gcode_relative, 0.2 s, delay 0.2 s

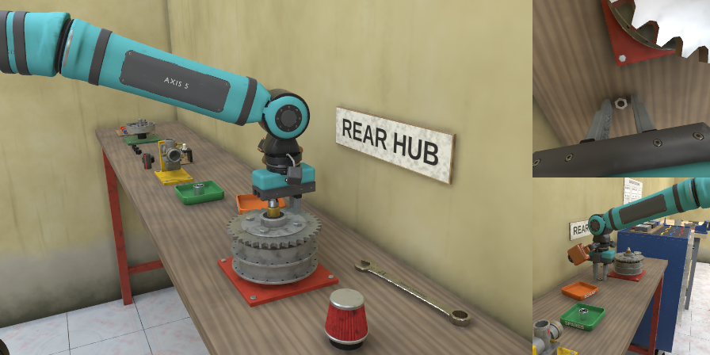R 675 -28 14, 0 0 -100, -99 -15 0, 30. Camera 421 -840 385, 25 92 -30, 96 -27 -3

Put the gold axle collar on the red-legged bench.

G91 G1 X-1.2 Y-3.4 Z34.7 A0.0 B0.1 C0.0 S33.1
